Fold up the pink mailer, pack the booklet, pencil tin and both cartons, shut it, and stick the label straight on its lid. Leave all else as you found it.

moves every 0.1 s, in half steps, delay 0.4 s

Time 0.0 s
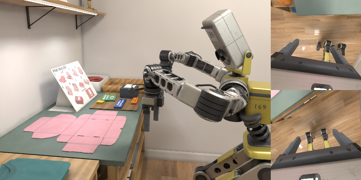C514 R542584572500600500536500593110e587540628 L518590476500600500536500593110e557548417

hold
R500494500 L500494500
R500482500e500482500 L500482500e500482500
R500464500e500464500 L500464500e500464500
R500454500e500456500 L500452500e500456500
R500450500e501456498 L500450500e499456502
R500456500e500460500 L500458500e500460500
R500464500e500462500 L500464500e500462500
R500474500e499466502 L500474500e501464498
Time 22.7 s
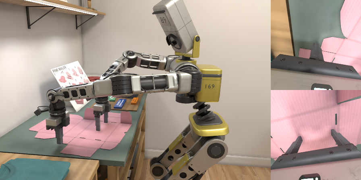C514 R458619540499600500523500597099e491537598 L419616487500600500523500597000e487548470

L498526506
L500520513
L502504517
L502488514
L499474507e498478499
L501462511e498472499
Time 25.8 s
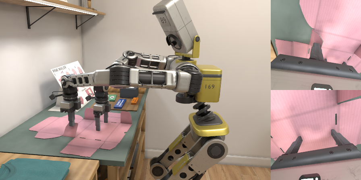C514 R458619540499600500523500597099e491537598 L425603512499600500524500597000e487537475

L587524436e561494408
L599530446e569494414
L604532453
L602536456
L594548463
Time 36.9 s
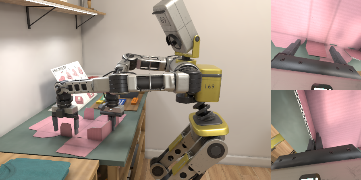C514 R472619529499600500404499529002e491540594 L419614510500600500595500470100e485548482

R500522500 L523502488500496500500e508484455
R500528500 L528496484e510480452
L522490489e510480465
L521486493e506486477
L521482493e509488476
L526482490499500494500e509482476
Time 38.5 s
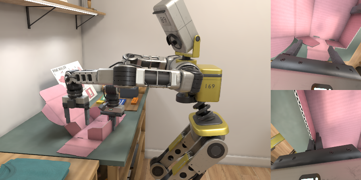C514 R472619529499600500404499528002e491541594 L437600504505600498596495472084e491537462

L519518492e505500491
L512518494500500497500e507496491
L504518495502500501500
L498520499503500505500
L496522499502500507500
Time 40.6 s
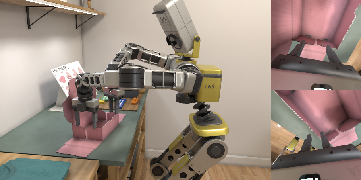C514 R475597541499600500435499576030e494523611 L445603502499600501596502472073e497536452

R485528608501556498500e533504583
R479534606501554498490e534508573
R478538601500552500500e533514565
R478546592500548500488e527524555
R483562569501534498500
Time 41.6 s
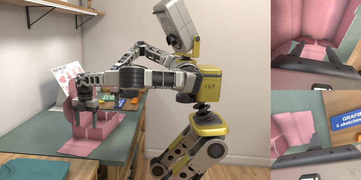C514 R473613595500600500524500597000e509529650 L445603502499600501596502472073e497536452

hold
R497514498
R495524493
R494518485
R492506478
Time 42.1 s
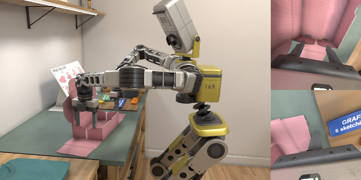C514 R472617597500600500527500596000e509531651 L445603502499600501596502472073e497536452

R494490482
R496476489
R494462485
R493454479497500500500
R490454471
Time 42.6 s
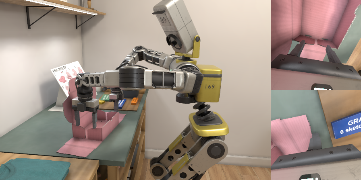C514 R471620594500600501527499596000e506533648 L445603502499600501596501472073e497536452

R488458464494500501500
R484470459481500505500e505492504
R479484455467500509500e512506520
R478502444457500512500
R480524438457500512500
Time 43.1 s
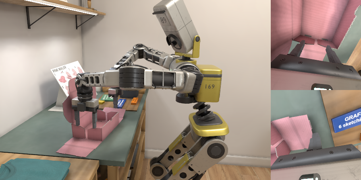C514 R470609590500600501527499596000e506528646 L445603502499600501596501472073e497536452

R489556468468500508500
R500570500481500505500
R500526500490500502500
R495464483
R488438467e491466483
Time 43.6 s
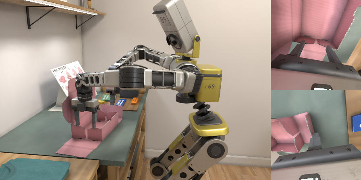C514 R466609577491595470526531591000e508536652 L445603502499600501596501472073e497536452

R485442455499500502514e484466472
R483456445493500502500e479484468
R480474438489500501528e478496470
R480488433488500503500
R478496428486500504521
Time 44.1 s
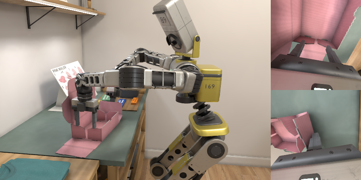C514 R465607574490593464525537589003e508534650 L445603502499600501596501472073e497536452

R480500438481500505500
R486500453481500505500
R493508474507500498500
R495514491537500492494e472462429
R492516501554504497500
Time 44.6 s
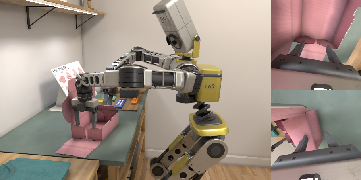C514 R460601556487588454524548585062e502536642 L445603502499600501596501472073e497536452

R488516508561508508490
R489514514561508520500
R490512512555506531491
R495522509538504538500
R499536507522502543497e504476437
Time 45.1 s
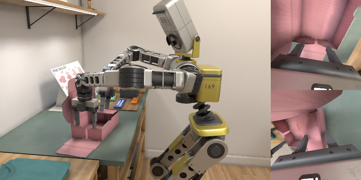C514 R458603552487596476525527593048e495528624 L445603502499600501596501472073e497536452

R502546504513500541500
R502546504508500535484
R504530508505500519500
R504516514502500504490
R503508515501502498479
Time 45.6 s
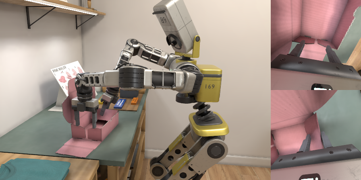C514 R457609555455589513527500596036e495520604 L445603502499600501596501472073e497536452

R504504511
R502502507
hold
hold
R499516504500500497508e494516508
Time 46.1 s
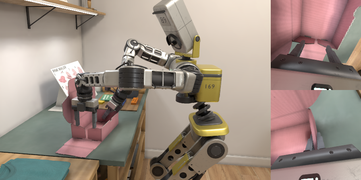C514 R458613556444581515527501596008e495521601 L445603502499600501596501472073e497536452

R500530503e487536513
R500540503
R500542503501502496508
R500540503500500497500e492532501
R499540502e491534505
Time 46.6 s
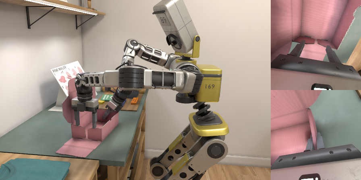C514 R458614556443581515527500596009e494523602 L445603502499600501596501472073e497536453

R498536503e493530499
hold
R498534503502500504500
hold
hold
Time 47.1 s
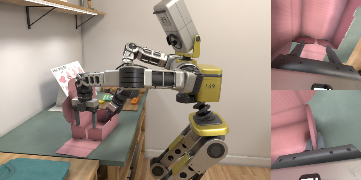C514 R458617556446583515527500596010e493527604 L445603502499600501596501472073e497536453

R496522502502500504490 L502494481498488499500
R496514499 L505470465498472499494
R496512499 L498464455500456500500
L492480450500446500485
L488496444500442500500e514492483
L488500444500440500485
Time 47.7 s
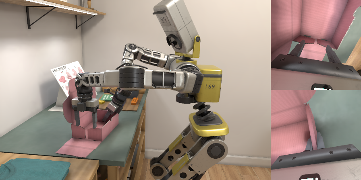C514 R458617556447583515527500596009e493527605 L446601499500600500598500478072e499535450

L486506448500438500500
L484512446498438499489
L480518448498438499500
L479522450500438500492
L478524451500438500500e501506498
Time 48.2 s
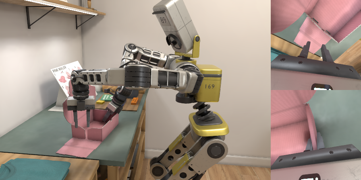C514 R458617556447583515526500596009e493527605 L443597485499600500595501531037e503534445

L479524453500438500492e499502502
L479528455500442500500
L483538458500448500491
L485560468500462500500
L489576478500476500500
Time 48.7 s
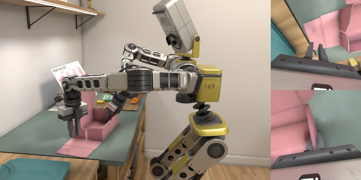C514 R458617556447583515526500596009e493527605 L438602471500600500561500580009e503536444

L495554491
L498518496499498502500
hold
hold
L500514497500498500500
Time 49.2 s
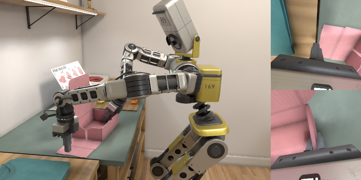C514 R458617556447583515526500596009e493527605 L434617462501600500527499596000e501544445

L502522494
L503518505
L503504518
L503490518
L501476508
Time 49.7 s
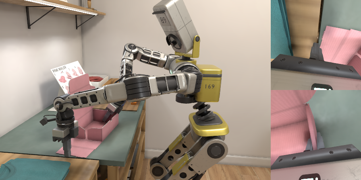C514 R458617556447583515526500596009e493527605 L435619462500600500526500597000e502545445

L502464510e505478497
L502456517e503474500
L506456528e503476500
L507460536504500498500
L507472542519500495500
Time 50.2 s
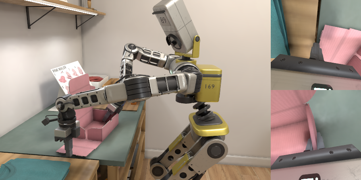C514 R458617556447583515526500597009e493527605 L435616464500600499526501597000e502542444

L505488548536500490500
L509506556543500488500
L513526564543502488500
L507556533533502491500
L499572502519500495500
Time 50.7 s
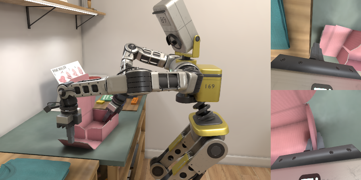C514 R458617556447583515527500596009e493527605 L437605471501600508525492596000e503539444

L500528500510500498500e497510500
L503466518
L505438532
L509444546501500498514
L512460556507500498500
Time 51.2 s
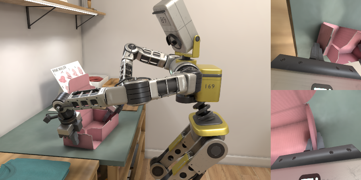C514 R458617556447583515527500596009e493527605 L439616479510593535524463590000e502547445

L514474562512500497540
L516490569514500496528
L517498572514500496522e495502506
L514498562519500495500e496504505
L511500547519500495500
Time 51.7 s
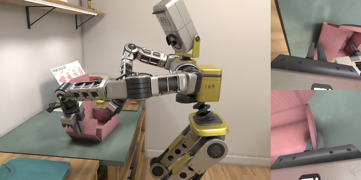C514 R458617556447583515527500596009e493527605 L442602490510592539524460588029e503542444

L507510526493500502500
L500514510463500511494
L492514501451496522500
L485516496453492534488
L485514493458494546500
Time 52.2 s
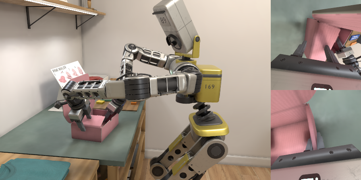C514 R458617556447583515527500596009e493527605 L446601505514585550522448582062e501543445

L486512492468496553491
L490522490486496553500e523490475
L495538491502498548497e529512464
L498548493510500542500
L502550494509500533490
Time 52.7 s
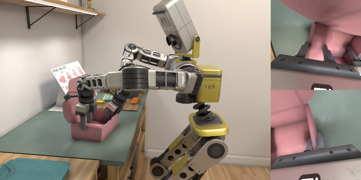C514 R458617556447583515527500596009e493527605 L444604506482598512527493596040e501534447

L498528490507500521484
L497512485502500507474
L496508486
L498506496
hold
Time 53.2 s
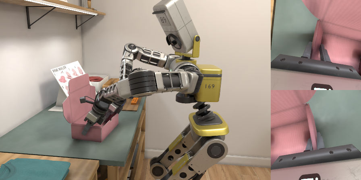C514 R458617556447583515527500596009e493527605 L443613504445582515526500597022e508540439

hold
L498520496500498497508
L498534496
L499542494500500497508
L501544496498500496500
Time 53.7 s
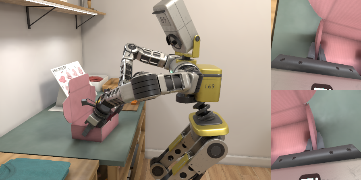C514 R458617556447583515526500596009e493527605 L443613502444581515526500596008e509540438

L501542496
L500542497e491514508
L498538496e493510505
Le497514500
hold
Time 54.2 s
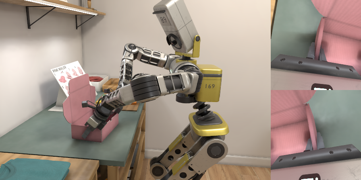C514 R458617556447583514526500596009e493527605 L443616502444582515526500597010e508542438

hold
hold
hold
hold
R493498499502500507521 L497512498502500501521
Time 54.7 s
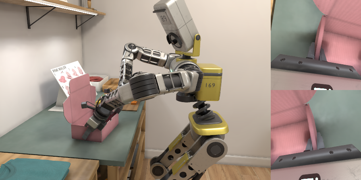C514 R458617556447584514526500596009e493527604 L443616502445582515526500597010e507541439

R494478498500498503500 L501484496500500500500
R515440497497498485500 L516442490496500486500e518480487
R542408498493496464500 L532410485490504471500e519460489
R547412515493488454500 L538414482488516467500
R538434536495478452507 L523432478487530472497
R529456557493466454500 L507454472485544480500
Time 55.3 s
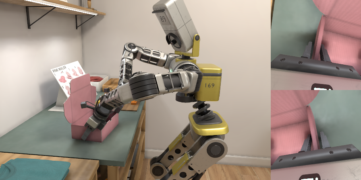C514 R458613556448585514525500597030e494523608 L444614501448584514526500597031e509539438

R522470574495458458509 L497468469486556486495
R512484581499450466500 L491476467486560489500
R503490579499446476511e524516566 L489478466486560492495
R493496579500442487500 L489480466488562493500
R486498578501440496511 L489480466488562493496
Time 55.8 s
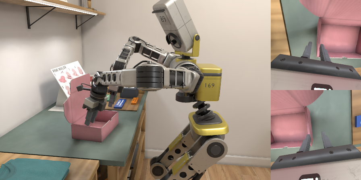C514 R468595565485599502505498600046e500519631 L450595495472595511551504586023e513532436

R484500577501438498500 L489482466486562492500e487490513
R484502577501438498511 L491480467485562493496e486486514
R484502577500438500500 L491478467485562493500
R484500577502438501510 L489480466486562492490
R484500577502438501500 L489480466486562492500
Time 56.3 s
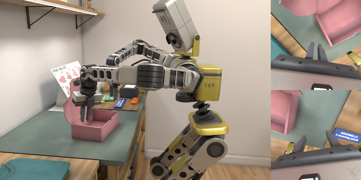C514 R468592587500600500453500588068e508524647 L447589486487599511590507542014e511530437

R483502579500438500511 L489482468488558493500
R482502583500442500500e530510529 L494488482493536497500
R482504590502450501510
R479504603502464501500
R476508617501478498500
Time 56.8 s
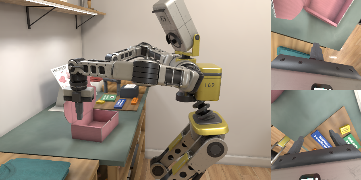C514 R464593609500600500411500546099e517529659 L444583476499600502599501484000e507529441

R474510622500486500500e521516519
R474510625500490500500e516510512
R474512628502492501500e505512507
R475512618502492501500e497512500
R484506572
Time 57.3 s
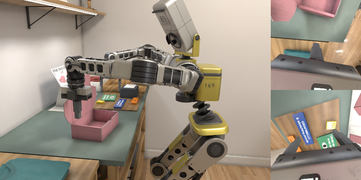C514 R458594637500600500401500513110e525533666 L443582475500600500597500474000e507529442

R493502525
hold
hold
hold
hold
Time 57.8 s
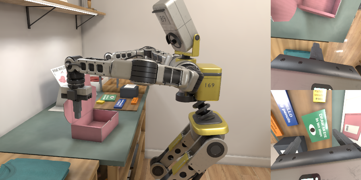C514 R453596664500600499400500506110e525535666 L443582475500600500597500474000e507529442

hold
hold
R503498500 L501500498
hold
hold
hold
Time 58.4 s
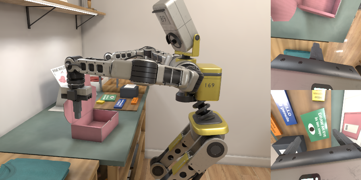C514 R453596664500600500400500506110e525535666 L443582475500600500597500474000e507529442

R497536500500494500500
R493572502500490500500
R496588502
R497582500500498500500
R500558500
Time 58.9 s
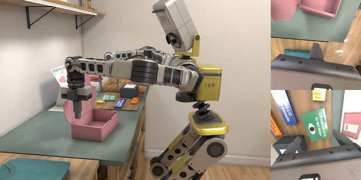C514 R453599664500600500400500504110e525536666 L444582475500600500597500474000e507529441

R500530500
R500510500
R500502500500500500483
hold
hold
